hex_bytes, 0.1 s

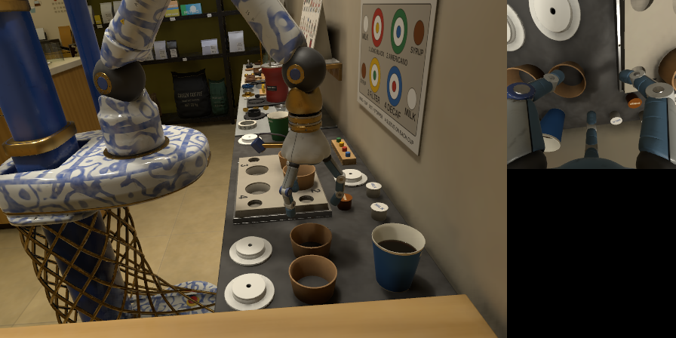R 74 359 601, -1 100 0, 65 0 76, 91, tips 0 -53 147, 46 27 147, -47 27 147. Base. Camera 453, -4 43 90, 100 9 0

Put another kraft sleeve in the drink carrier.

78176585180180583C5B1800800800800800800800800800800800800
